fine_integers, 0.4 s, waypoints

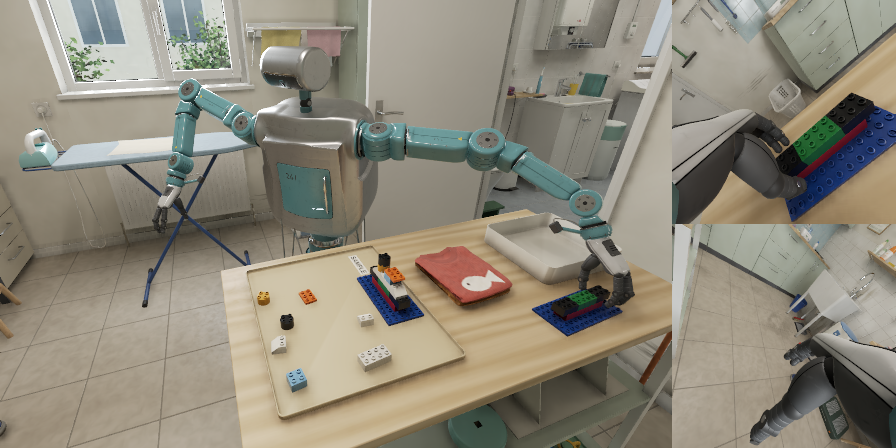R 322 -467 -4, 0 0 -100, 100 0 0, 96, tips 15 -12 123, 21 106 124, 4 106 125. L 259 858 42, 2 -1 -100, -69 -72 -1, 52, tips 15 -13 125, 22 -80 126, 4 -80 125. Base. Camera 1133 554 604, -80 -36 -47, -40 92 -1
32168,-46698,-409,22194,22226,7,9600,1501,-1200,12308,2122,10562,12426,404,10632,12533,25859,85806,4191,-29148,11675,-401,5234,1484,-1274,12451,2159,-8050,12560,373,-7965,12545,0,0,0

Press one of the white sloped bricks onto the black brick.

32168,-46701,-417,22194,22226,7,9600,1500,-1198,12309,2123,10560,12426,403,10630,12534,27369,84408,9155,-29349,11147,-385,5263,1488,-1359,12454,2081,-8074,12525,378,-7978,12566,5,0,0
